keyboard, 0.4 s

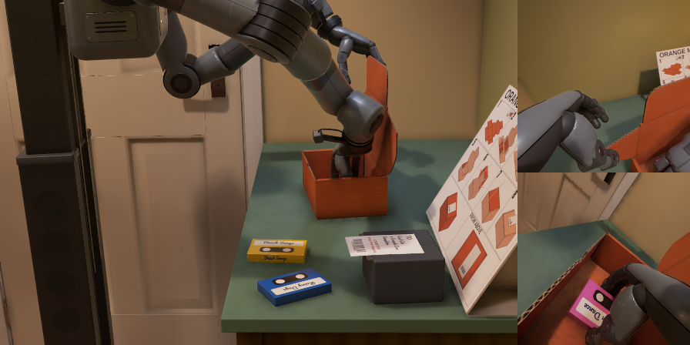R 164 523 1478, -1 100 0, -7 0 100, 62, tips 17 6 123, 27 84 125, 6 84 125, -16 85 121. L 225 311 1650, 2 88 -48, -100 -1 -5, 47, tips 16 -15 124, 26 -79 125, 6 -79 125, -15 -79 121. Base. Camera 544, -1 31 95, 100 4 0

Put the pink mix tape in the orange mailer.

R> d1 f4 z2 thumb -1 -14 0 index 1 9 0 middle 0 6 0 ring 0 2 0 L> x1
